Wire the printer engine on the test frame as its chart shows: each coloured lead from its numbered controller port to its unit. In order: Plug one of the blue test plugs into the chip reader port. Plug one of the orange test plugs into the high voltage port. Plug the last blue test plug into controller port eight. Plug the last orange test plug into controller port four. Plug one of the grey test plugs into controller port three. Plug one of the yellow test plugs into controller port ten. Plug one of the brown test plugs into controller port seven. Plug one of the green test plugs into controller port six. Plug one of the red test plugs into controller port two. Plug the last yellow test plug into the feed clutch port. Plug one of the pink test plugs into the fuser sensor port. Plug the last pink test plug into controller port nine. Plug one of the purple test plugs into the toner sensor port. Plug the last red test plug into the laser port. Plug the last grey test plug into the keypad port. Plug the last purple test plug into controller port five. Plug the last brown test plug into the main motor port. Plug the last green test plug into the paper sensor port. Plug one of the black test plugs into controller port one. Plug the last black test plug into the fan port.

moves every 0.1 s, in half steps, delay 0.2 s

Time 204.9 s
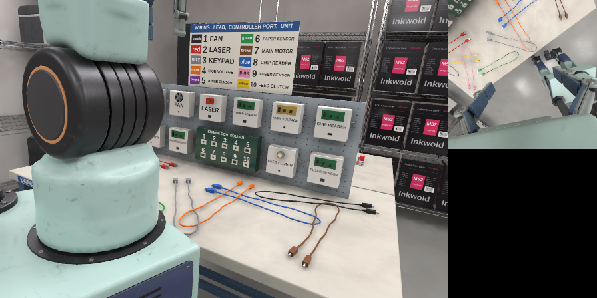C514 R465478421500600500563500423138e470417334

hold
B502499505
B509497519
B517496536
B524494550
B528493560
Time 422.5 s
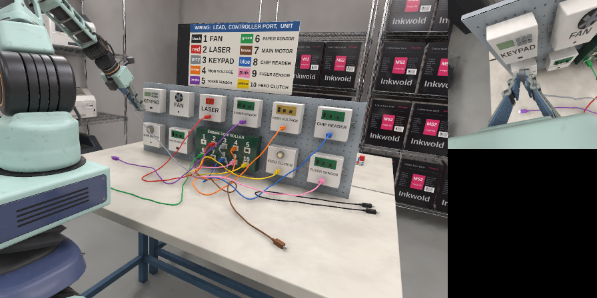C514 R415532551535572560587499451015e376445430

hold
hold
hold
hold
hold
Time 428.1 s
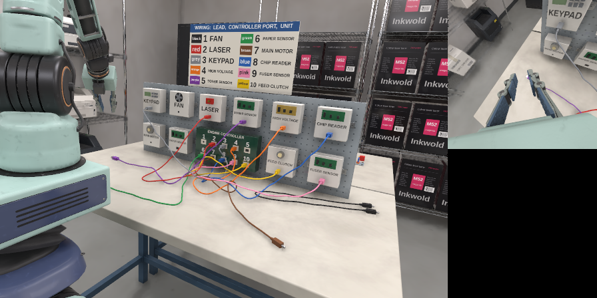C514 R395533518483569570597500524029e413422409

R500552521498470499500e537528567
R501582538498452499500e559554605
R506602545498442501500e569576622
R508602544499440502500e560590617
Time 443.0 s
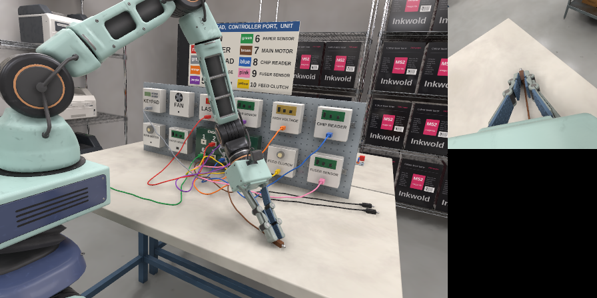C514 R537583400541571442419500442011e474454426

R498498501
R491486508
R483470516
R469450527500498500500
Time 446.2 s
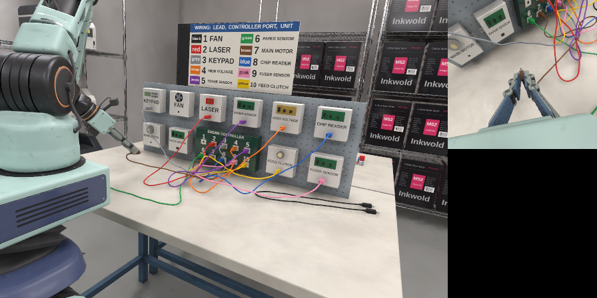C514 R417567509555569547566499425011e411444443

R449506596502464501500
R481510603502468501500
R513510606501474502500
R537508596501482502500
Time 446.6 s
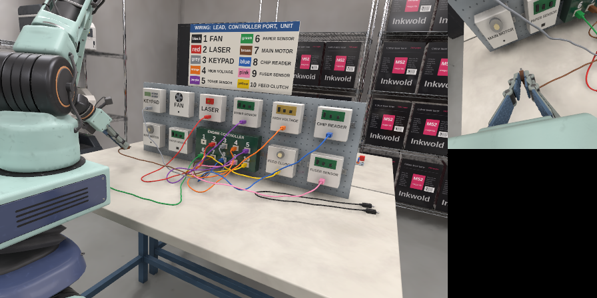C514 R406568530542569559582499443011e410449448

R544508584
R536506563502496501500
R528504541
R519502522
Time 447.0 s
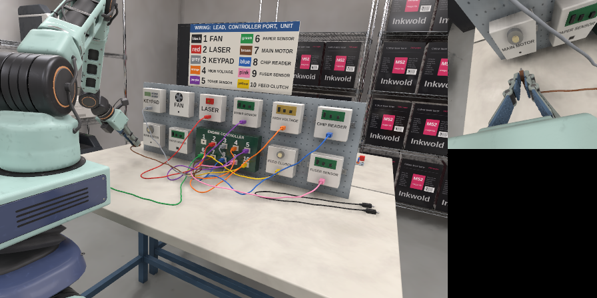C514 R413570548536569562587499451011e416456453

R509500513
R503500505
hold
hold
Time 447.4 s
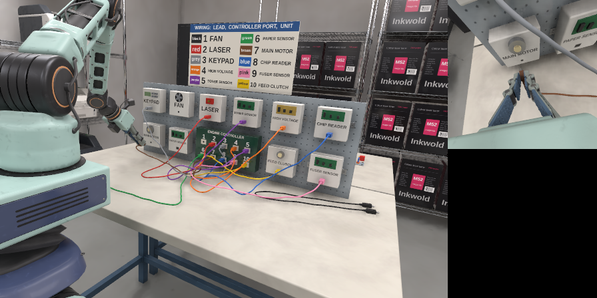C514 R416571552536569563587500451011e417457454

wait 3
R513496506499500502500
R523494513497500503500
R521496514
R511498512
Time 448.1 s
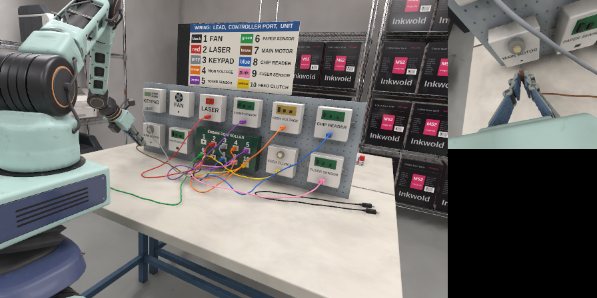C514 R418570552535569563587500451011e419457454

R504500509
R504500509
R505500510
R505498510
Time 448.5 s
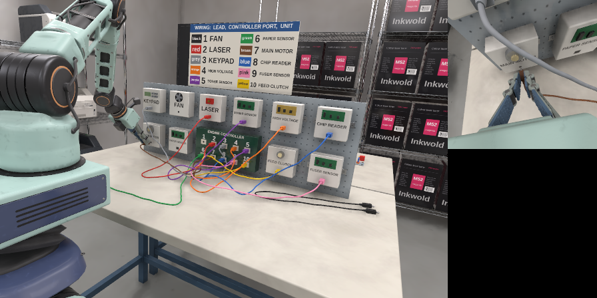C514 R420570555535570562587500451011e420458455

R508500515
R513500520
R513500520
R513500520
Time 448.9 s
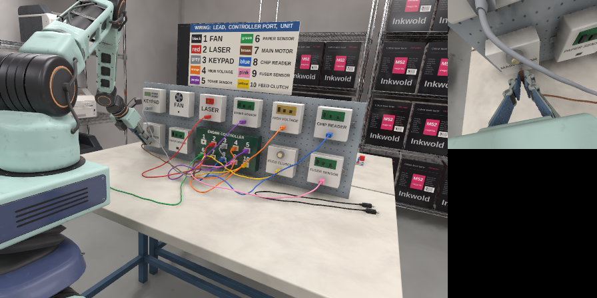C514 R421570556535571561587500451011e420459455

R511500518
R509500513
R506500508
R503500505
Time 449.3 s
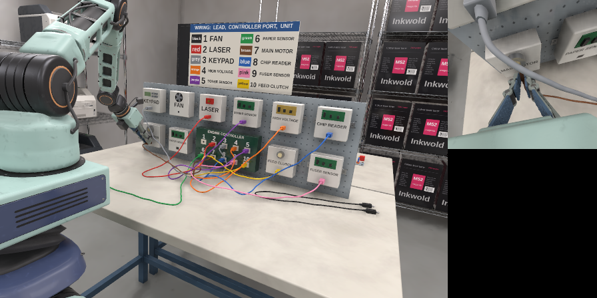C514 R422570558534571561587500451011e421460456

R502500501
R500500500
hold
hold
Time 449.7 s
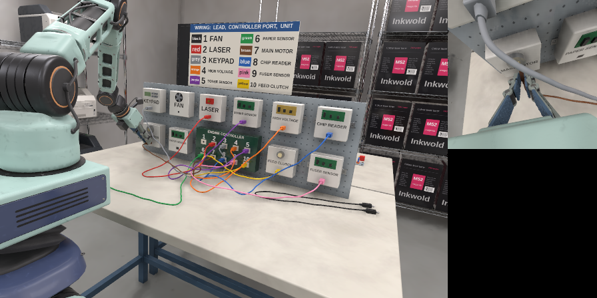C514 R422570558535571562587500451011e420459456

hold
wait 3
R500500500500500500515
hold
hold
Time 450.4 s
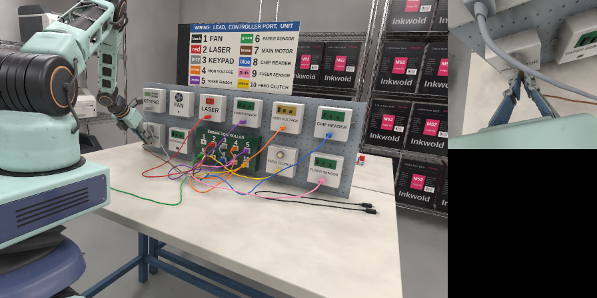C514 R422570558535571562587500451014e420459456

hold
R497498495
R492492485
R480482467
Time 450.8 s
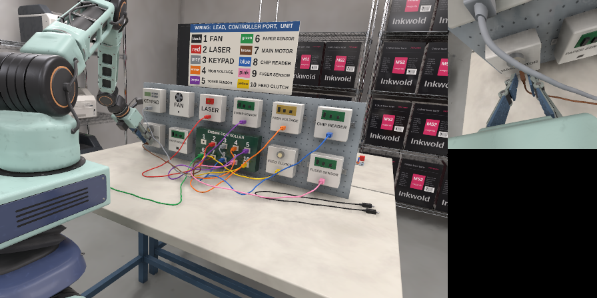C514 R421570557535571562587500451026e420459455

R469472447
R461464433498500501500e494452463
R456458423491502504500
R455452418486502506500
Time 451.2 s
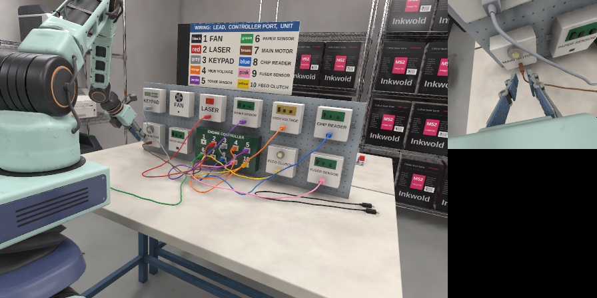C514 R415564547534571562587501451026e418450449

R452448415483500510500
R452446415480500511500
R453446418478502510500
R453444420478502510500
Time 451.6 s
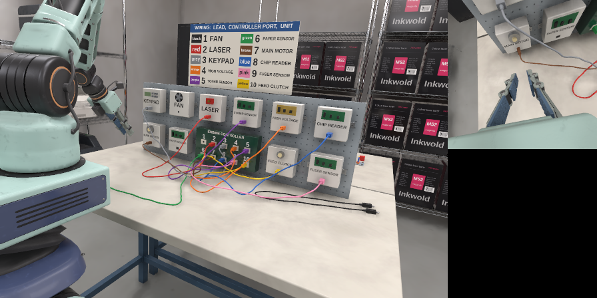C514 R405553528529579553587501451026e419437436

R454446422478500510500
R458452429481500509500e513470454
R465462442485502508500
R475472457490502505500
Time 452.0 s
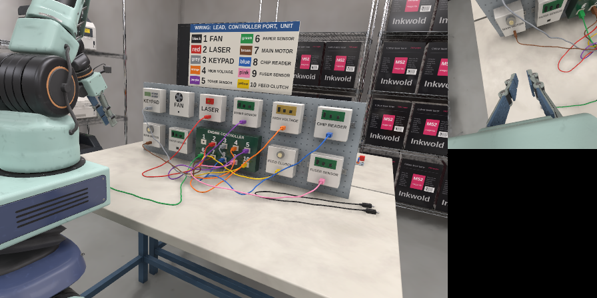C514 R395541511523588542587500451026e421429424

R484482470493500502500
R490490485
R495496494
hold
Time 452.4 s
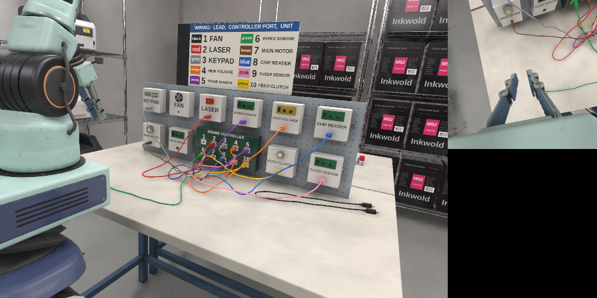C514 R391537504521590537587500450026e421426419

hold
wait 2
R503502497498498499500
R509506490494494498500
R514510481490488497500e498496491
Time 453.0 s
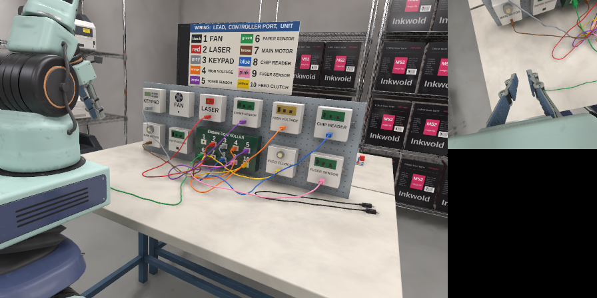C514 R391537504521591536587499451026e421426419

R517512476486484498500e494492486
R519514470482480497500e494492484
R522514467482478499500e496492484
R523514465481476501500e497492480
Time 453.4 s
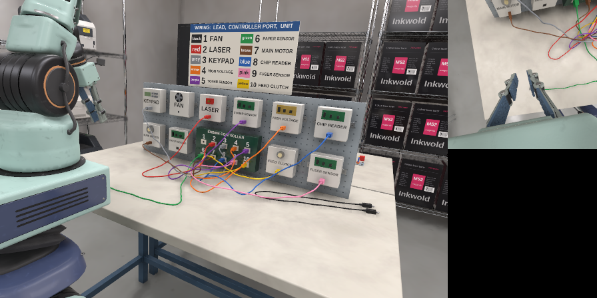C514 R395539499519594530592493462026e420425416

R521512464483474501500e496492478
R518510466484472504500e496492478
R517504470486472506500e497490476
R516502473490472507500e496492478
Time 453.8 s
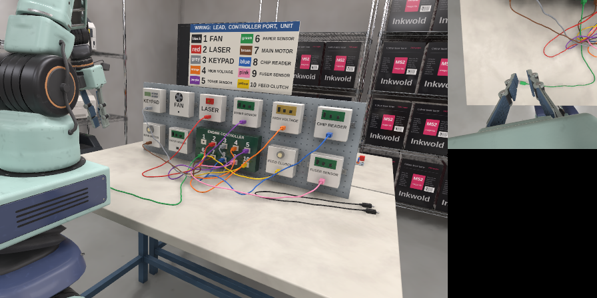C514 R399542491513597521598491482026e419423411

R512500479494474507500e498492479
R511500482496476507500e497494480
R510498488498478508500e499496483
R507496492498482506500e500496485
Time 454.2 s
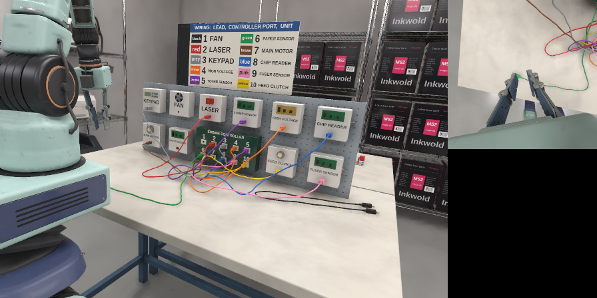C514 R402542486504598517600496502026e419421406

R504496495501488504500e499496489
R502498499501492502500
hold
R502500499500498500500
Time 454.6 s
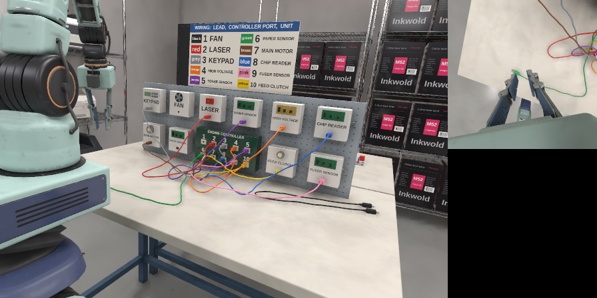C514 R403541485498598517599500513026e419420404

hold
hold
R496512499504496501503
R493526496508488502500
